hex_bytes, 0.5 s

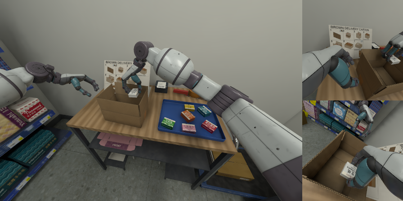R -111 351 550, 17 98 -5, -96 18 23, 50, tips 21 22 153, 30 92 155, 6 92 155. L -384 355 558, 63 77 -13, -20 0 -98, 55, tips 22 -21 153, 29 -96 154, 5 -96 154. Base. Camera 535, 0 61 79, 100 0 0

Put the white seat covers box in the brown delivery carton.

80D907D9A800800800B4C8008008008008008008008008008008008008008008008AC800800800800800800800800800800800800
